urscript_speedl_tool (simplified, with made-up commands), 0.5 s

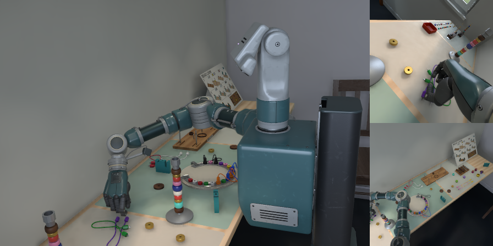R -230 649 1059, 8 100 -1, -5 0 -100, 12, tips 18 28 106, 17 66 108, 7 44 74, -10 41 66, -21 39 59. Base. Camera 699, -2 32 95, 100 6 0

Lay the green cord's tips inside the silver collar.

speedl(in_tool([-0.021, 0.036, 0.025, 0.01, 0.10, -0.11]), a=5)
rq_move(222)
set_thumb([0.000, 0.000, 0.000])
set_index([0.000, 0.000, 0.000])
set_middle([0.000, 0.000, 0.000])
set_ring([0.000, 0.000, 0.000])
set_little([0.000, 0.000, 0.000])
set_base([0.000, 0.000, 0.000])
